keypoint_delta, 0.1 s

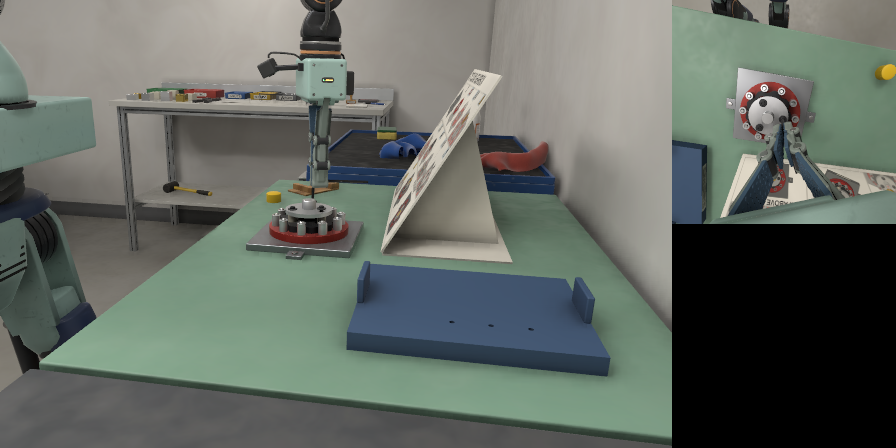R -24 187 904, 0 100 0, -26 0 97, 3. Base. Camera 1137, 1 29 96, 100 -2 0

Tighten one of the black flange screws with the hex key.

R500500497492500503506500495
